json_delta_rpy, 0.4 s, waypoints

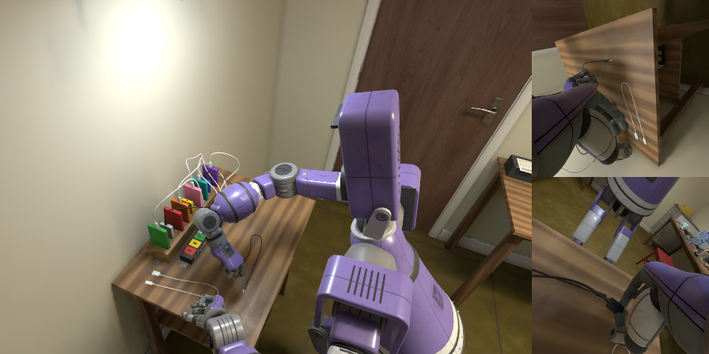R 445 41 67, 4 8 -100, -98 21 -2, 4, tips 18 33 107, 18 59 108, 6 45 63, -10 43 56. L 459 246 165, 88 5 -48, 21 85 48, 20, tips 15 -29 124, 24 -64 125, 7 -64 125, -10 -40 66. Base. Camera 175 589 1049, 24 -71 -66, -92 -38 8

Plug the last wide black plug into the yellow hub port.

{"right": {"position": {"x": 4.4, "y": -14.3, "z": 67.8}, "rotation": {"roll": 8.5, "pitch": -2.3, "yaw": -27.5}, "grip": 0.00, "thumb": {"thumb_x": 1.6, "thumb_y": 15.3, "thumb_z": -8.7}, "index": {"index_x": 2.9, "index_y": -14.4, "index_z": -8.6}, "middle": {"middle_x": 0.0, "middle_y": -0.2, "middle_z": 0.4}, "ring": {"ring_x": 0.0, "ring_y": -0.3, "ring_z": 0.1}}, "left": {"position": {"x": -0.2, "y": 0.1, "z": -0.1}, "rotation": {"roll": -0.1, "pitch": -0.2, "yaw": 0.2}, "thumb": {"thumb_x": 0.1, "thumb_y": 0.5, "thumb_z": 0.0}, "index": {"index_x": 0.0, "index_y": -0.1, "index_z": 0.0}, "middle": {"middle_x": 0.0, "middle_y": -0.1, "middle_z": 0.0}, "ring": {"ring_x": 0.0, "ring_y": 0.0, "ring_z": 0.1}}, "base": {"forward": 0.0, "left": 0.4, "turn_left": 0.0}}
